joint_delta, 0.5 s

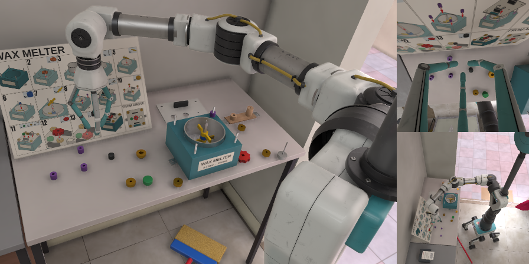R joints 91 16 -92 53 -91 87 2, 680 -43 90, -1 0 -100, -82 -58 1, 29, tips 0 -21 199, 18 10 200, -18 11 200. Torso joints 316. Base. Camera 0 390 753, 45 -63 -64, -74 -66 13

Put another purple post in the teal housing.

R461412494369486455434501t500499501i500500500m500500500 B500500500
